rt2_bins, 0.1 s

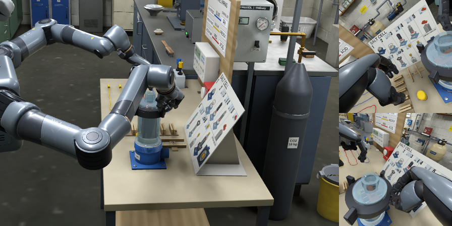R 615 -94 1096, -13 41 -90, 93 37 3, 3, tips 17 34 123, 24 54 125, 6 54 124, -14 43 56. L 603 109 1101, 0 1 -100, -100 10 0, 50, tips 17 -13 124, 27 -80 125, 6 -80 124, -13 -40 67. Camera 24 -1535 1744, 36 84 -39, 93 -37 6

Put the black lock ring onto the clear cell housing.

0 128 128 113 128 128 128 255 128 128 128 128 128 128 128 128 128 128 128 128 128 128 128 128 128 128 122 128 128 128 128 128 128 128 128 128 128 128 128
